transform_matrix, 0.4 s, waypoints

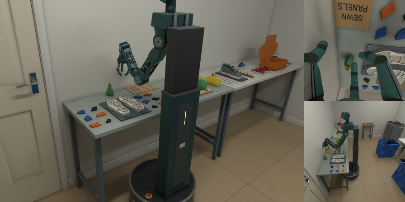R 485 62 178, 3 0 -100, -92 40 -3, 66, tips 0 -82 152, 19 11 153, -18 11 152. Base. Camera -1101 977 776, 72 -55 -42, -59 -80 3
matrix: -0.401 -0.916 0.032 0.485 -0.916 0.401 0.001 0.062 -0.014 -0.028 -1.000 0.178; gripper: 0.066; thumb: 0.000 -0.082 0.152; index: 0.019 0.011 0.153; middle: -0.018 0.011 0.152
base: 0.000 0.000 0.000

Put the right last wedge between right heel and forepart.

matrix: -0.163 -0.987 0.000 0.490 -0.987 0.163 -0.004 0.173 0.004 -0.001 -1.000 0.156; thumb: 0.000 -0.081 0.152; index: 0.018 0.010 0.153; middle: -0.018 0.010 0.152
